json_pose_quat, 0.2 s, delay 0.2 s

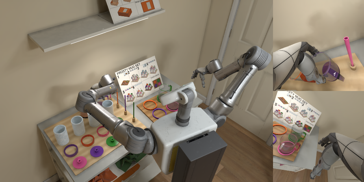R 489 -465 269, 0 0 -100, 100 0 0, 104, tips 9 -10 133, 25 112 135, 7 113 135, -11 113 131. L 800 227 133, 1 1 -100, -82 -58 -1, 90, tips 10 0 134, 26 -110 136, 7 -104 135, -11 -43 71. Base. Camera -547 536 1320, 69 -33 -64, -42 -91 1
{"right": {"position": [0.489, -0.465, 0.269], "rotation": [0.002, -0.707, -0.707, 0.000], "gripper": 0.104, "thumb": [0.009, -0.010, 0.133], "index": [0.025, 0.112, 0.135], "middle": [0.007, 0.113, 0.135], "ring": [-0.011, 0.113, 0.131]}, "left": {"position": [0.800, 0.227, 0.133], "rotation": [0.006, -0.887, 0.461, -0.003], "gripper": 0.090, "thumb": [0.010, 0.000, 0.134], "index": [0.026, -0.110, 0.136], "middle": [0.007, -0.104, 0.135], "ring": [-0.011, -0.043, 0.071]}, "base": [0.000, 0.000, 0.000]}

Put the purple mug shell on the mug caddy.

{"left": {"gripper": 0.070, "thumb": [0.010, -0.014, 0.134], "index": [0.025, -0.101, 0.137], "middle": [0.007, -0.094, 0.135], "ring": [-0.011, -0.044, 0.066]}}
